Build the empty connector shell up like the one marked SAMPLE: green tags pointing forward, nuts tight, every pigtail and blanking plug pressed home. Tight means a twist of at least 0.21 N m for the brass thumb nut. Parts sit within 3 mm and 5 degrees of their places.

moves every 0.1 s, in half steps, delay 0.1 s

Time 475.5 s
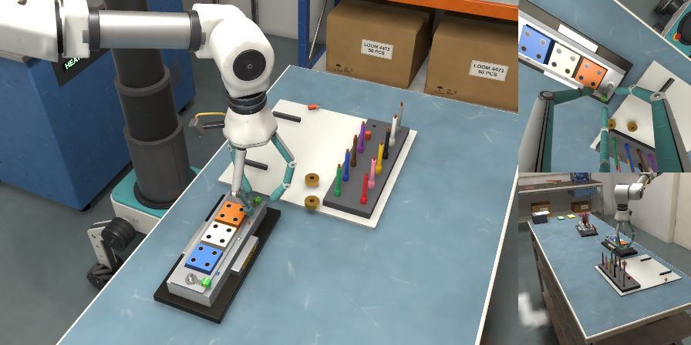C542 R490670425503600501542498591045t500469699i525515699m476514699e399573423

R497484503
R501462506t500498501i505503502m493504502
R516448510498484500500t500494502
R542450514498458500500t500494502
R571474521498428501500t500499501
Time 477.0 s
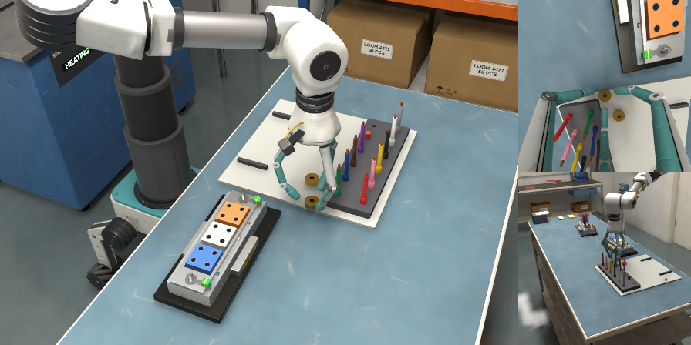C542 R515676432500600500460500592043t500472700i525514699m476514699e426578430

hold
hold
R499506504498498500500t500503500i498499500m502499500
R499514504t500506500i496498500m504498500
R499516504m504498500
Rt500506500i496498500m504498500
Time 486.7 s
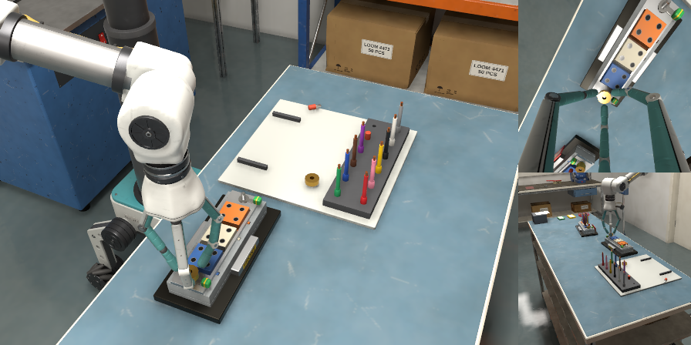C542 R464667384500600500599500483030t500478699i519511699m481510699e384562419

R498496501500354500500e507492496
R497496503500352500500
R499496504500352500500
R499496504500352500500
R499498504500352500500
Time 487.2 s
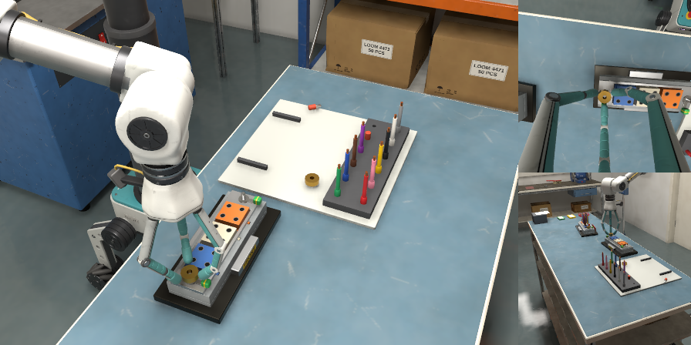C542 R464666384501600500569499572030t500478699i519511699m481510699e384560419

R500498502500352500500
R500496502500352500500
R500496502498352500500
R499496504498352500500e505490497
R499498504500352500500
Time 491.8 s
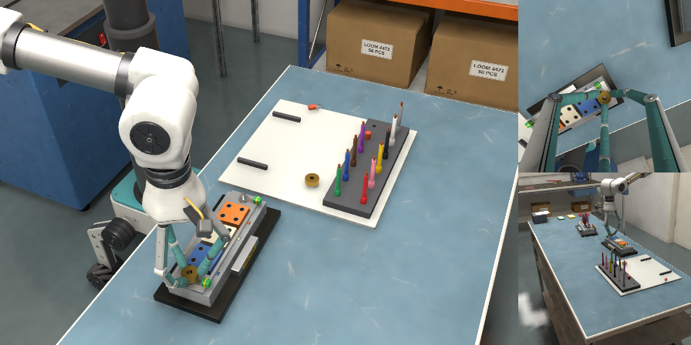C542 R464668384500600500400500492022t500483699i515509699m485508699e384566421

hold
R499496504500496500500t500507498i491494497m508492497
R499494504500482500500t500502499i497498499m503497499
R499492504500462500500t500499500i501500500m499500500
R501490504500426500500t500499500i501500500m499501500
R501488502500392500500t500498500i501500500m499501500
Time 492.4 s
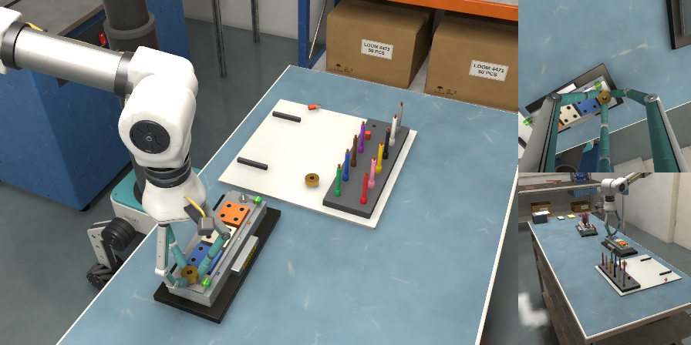C542 R464668384500600500401500484024t500482699i516510699m484509699e384566421

R500490502500368500500i501500500m499501500
R498494501500360500500e503490497
R497496503500358500500
R497498503500358500500
R499496504500358500500t500499500i501500500m499501500
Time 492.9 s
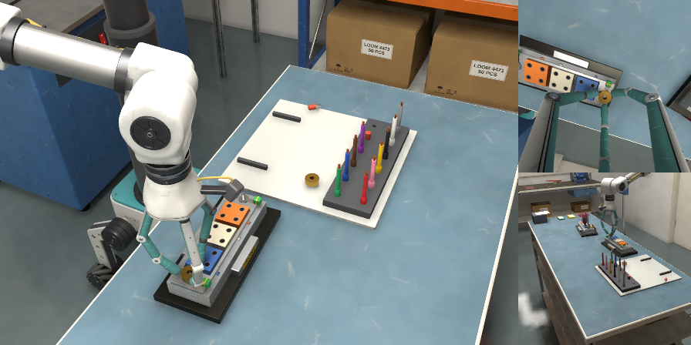C542 R464666384500600500451500413028t500480699i518511699m483510699e384564420

R499498504500358500500
R500496502500358500500m499501500
R500496502500358500500e505492497
R500496502500358500500
R500496502500358500500
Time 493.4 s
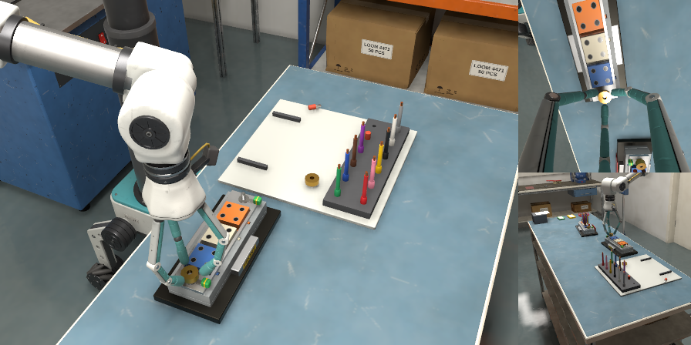C542 R464666384500600500560500420030t500479699i519511699m482511699e384562420

R497498503500358500500
R498498501500358500500
R500496502500358500500
R500496502500356500500e507494498
R501496504500356500500
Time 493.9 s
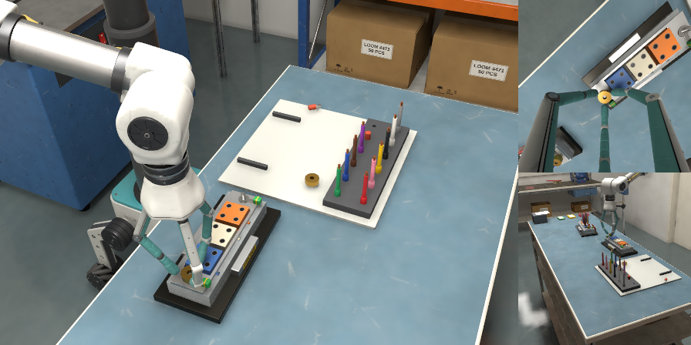C542 R464667384501600500600499502030t500479699i519511699m481511699e384562419

R499496504500358500500
R499496504500358500500
R497498503500358500500
R499498504500358500500
R500496502500358500500e507494498
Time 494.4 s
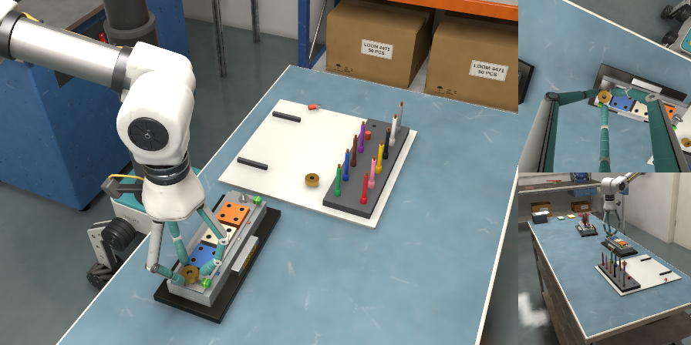C542 R464666384500600501548499588030t500479699i519511699m481511699e385561419

R500496502498358500500
R500496502498364500500
R499502504500404500500
R499504504500448500500
hold
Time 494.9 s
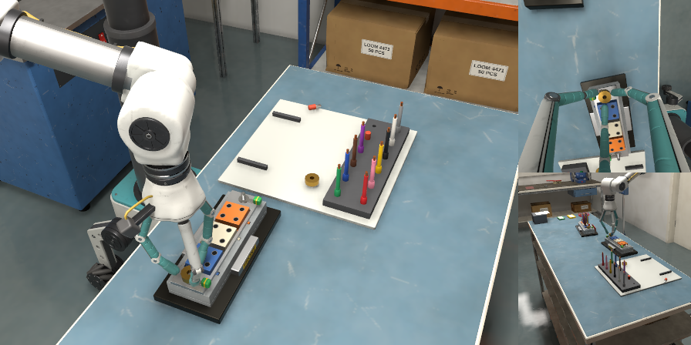C542 R464667384500600500453500588030t500479699i519511699m481511699e385560419

hold
hold
R500498502500504500500t500501500i498499500m502499500
R500498502500510500500t500503500i496498500m504498500
R500498502500516500500i496498500m504498500
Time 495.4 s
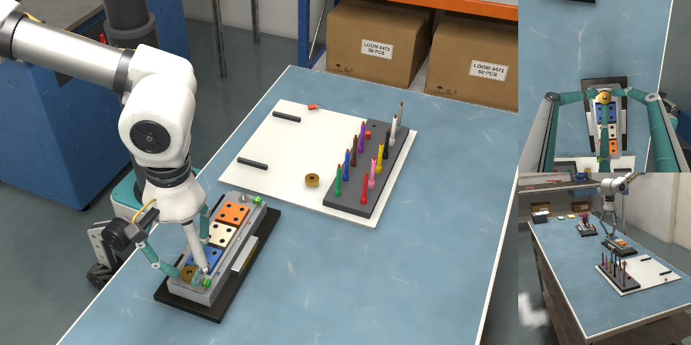C542 R464667384500600501448499585028t500479699i517510699m483510699e386560419

R499496504500526500500t500503501i496498500m504498500
R499496504500560500500t500501500i497499499m502499499
R499498504498600500500t500504498i492496497m506495497
R497498503498628500500t500509497i486494495m511492496
R499496504500640500500t500510497i485493495m512491496e502502500
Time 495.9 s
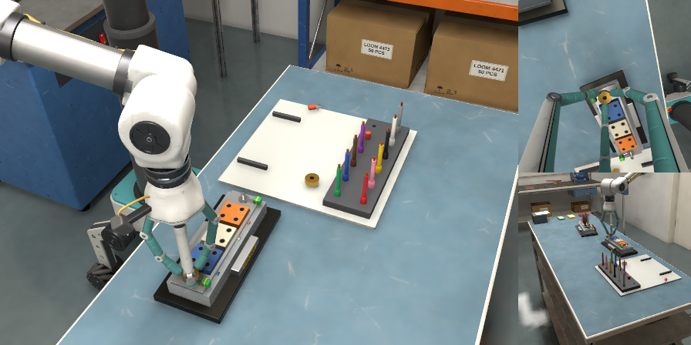C542 R464668384500600500496500600022t500482699i516508699m486509699e385561419

R499496504500642500500m512492496
R499496504500644500500i486495495
R499496504500644500500
R499496504500644500500
R499496504500644500500
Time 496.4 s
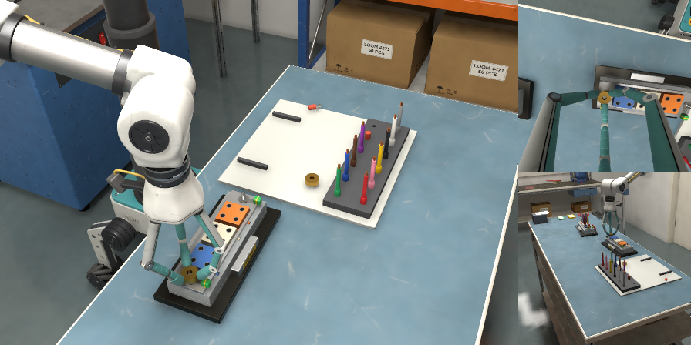C542 R464668384500600500585500552022t500482699i515507699m485509699e385562419

R499496504500644500500
R499496504500642500500e504504501
R499496504500642500500
R500496502500644500500m513491495
R500496502500644500500
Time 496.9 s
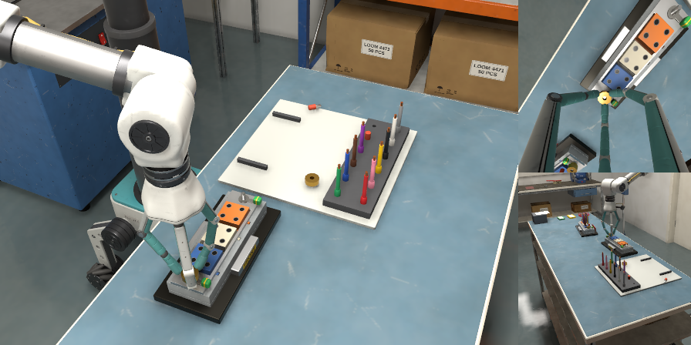C542 R464668384500600500588500452022t500482699i515508699m485509699e385563420

R499496504500644500500
R499496504500644500500
R499496504500644500500e504506501
R499496504500644500500i486496495m512490495
R499496504500642500500
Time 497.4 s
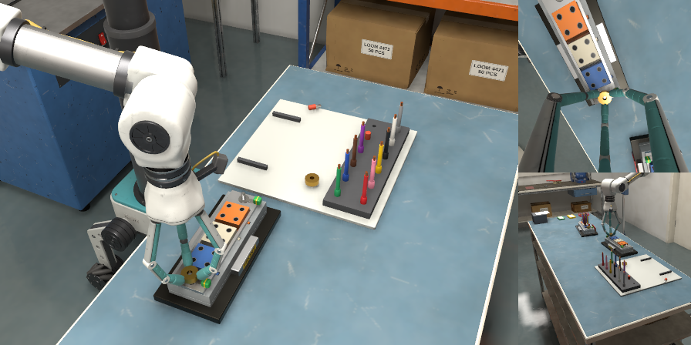C542 R464668384500600500511500401022t500482699i515508699m485509699e384564420

R499496504500642500500
R499496504500642502500
R499494504500644502500
R499496504498644501500e501506502
R499494504498636500500
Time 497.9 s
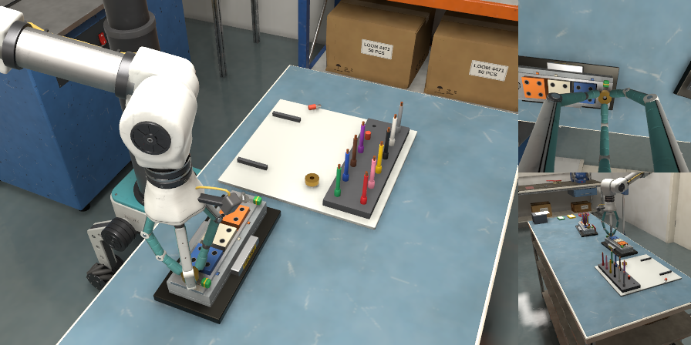C542 R464668384499600501414500450022t500482699i515509699m485508699e384566421

R499494504498596500500
R499494504500552500500i486494495m513492495
hold
hold
hold
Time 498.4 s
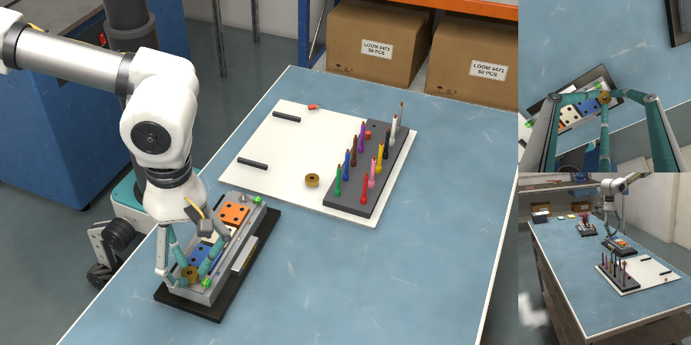C542 R464668384499600500400499490022t500482699i515509699m485509699e384566421

R499492504500482500500t500507498i489496497m510494497
R499490504498462500500t500502499i496499499m503498499
R499488504498424500500t500499500i501500500m499500500
R497488503500392498500i501500500m499501500
R498490501500368500500t500498500i502500499m499502499
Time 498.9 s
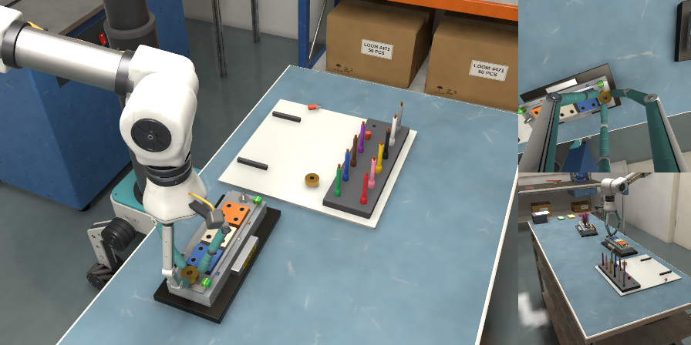C542 R464667384500600500407499464024t500482699i516510700m483508699e384566421

R500496502500360500500m499501500
R500498502500358500500i502501500m498501500e505492497
R499496504500360500500t500499501
R497496503500360500500t500499501
R499496504500358500500m499501500
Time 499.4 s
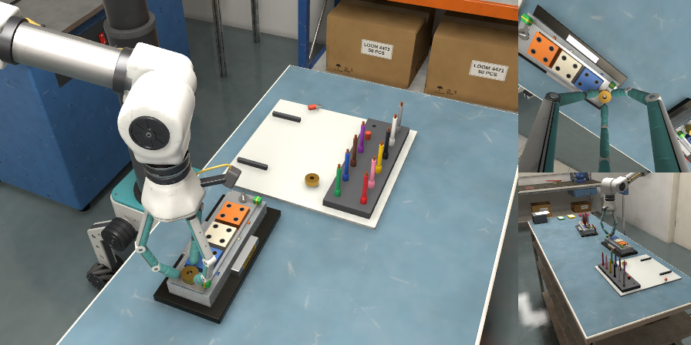C542 R464666384500600500492500400029t500479699i518511699m482510699e384564420

R500498502500358500500t500499500
R500498502500358500500
R500496502500358500500i501500500e505492497
R499496504500358500500
R499496504500358500500
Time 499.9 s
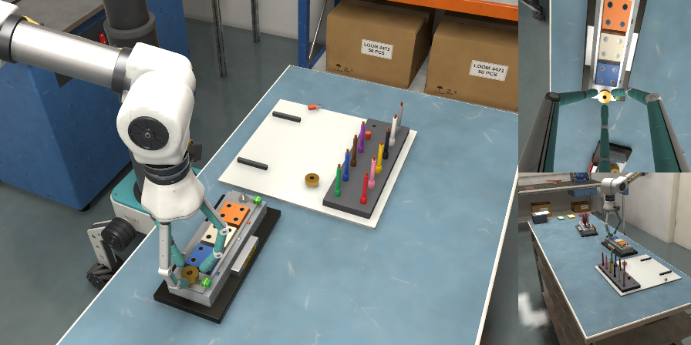C542 R464666384500600500576500435031t500478699i519511699m481511699e384563420

R499498504500358500500
R500496502500358500500
R500496502500358500500
R498496501500358500500
R499498504500358500500e507494498
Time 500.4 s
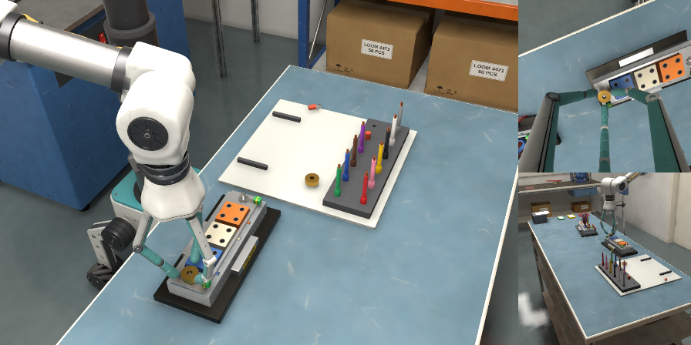C542 R464666384501600500594499534031t500478699i519511699m481511699e384562419

R499498504500358500500
R499496504498358500500
R499496504498358500500
R500496502500358500500
R500496502500360500500
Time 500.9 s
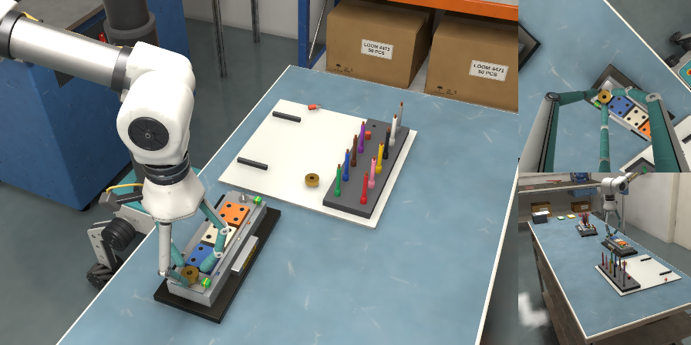C542 R464666384500600500518500598031t500478699i519511699m481511699e385560419

R500498502500366500500
R499500504500406500500
R497504503500450500500
Re506498499
R499502504498496500500
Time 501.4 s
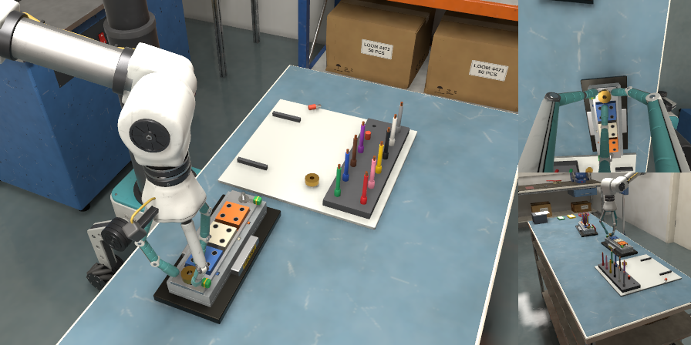C542 R464667384500600501448499585031t500478699i519511699m481511699e385560419

hold
hold
R500496502
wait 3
R500496502
hold
hold
R500496502500504500500t500505500i496498500m504498500
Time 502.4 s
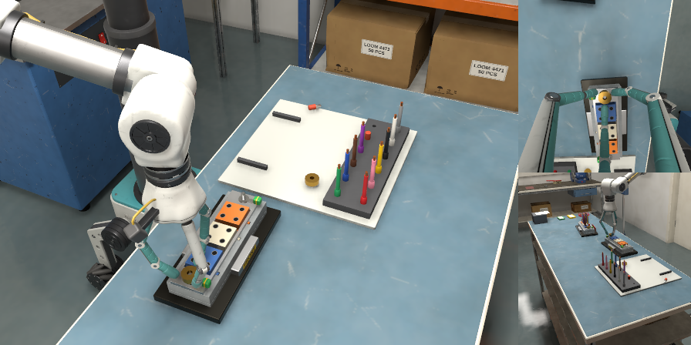C542 R464667384500600500447500585031t500478699i519511699m481511699e386560419

R499496504500508500500
R499496504500514500500t500505500i496498500m504498500
R499496504500524500500t500501500i500501500m499500500
R500496502500560500500t500504498i494497498m505497498
R499498504500600500500t500508497i489494496m510493496
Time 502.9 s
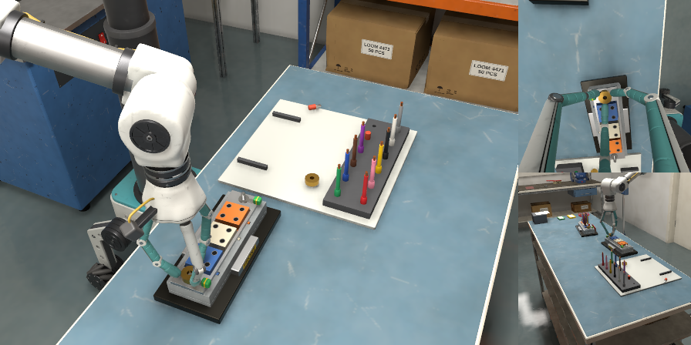C542 R464667384500600500456500590025t500482700i517510700m483510700e386560419

R497498503500630500500
R497498503500640500500m508495498
R497498503500642500500t500505498i491497497m506496498
R499498504500642500500e502502500
R499498504500644500500t500505499
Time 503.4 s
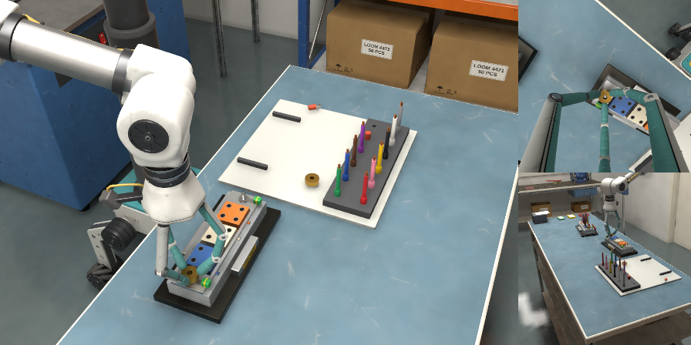C542 R464667384500600500547500588021t500484698i516508699m485508699e385561419

R499498504500644500500
R499498504500644500500m506497498
R499498504500644500500
R501498504500644500500i492497498
R501498504500644500500
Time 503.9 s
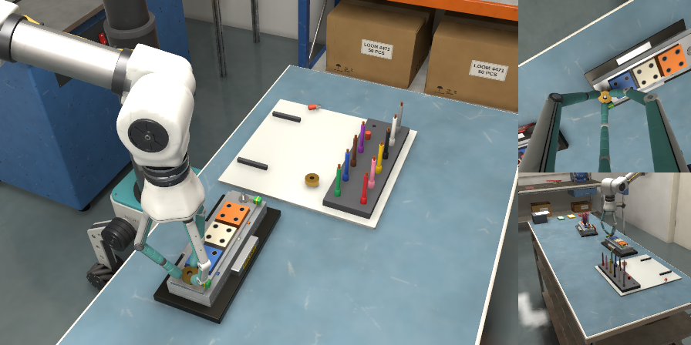C542 R464667384500600500600500502020t500484699i515508699m486508698e385562419

R501498504500642500500e504506501
R501500502500642500500
R501500502500644500500
R500502502500644500500t500505499i494497499m506497499
R499502504500644500500t500505499i492497498m507496498
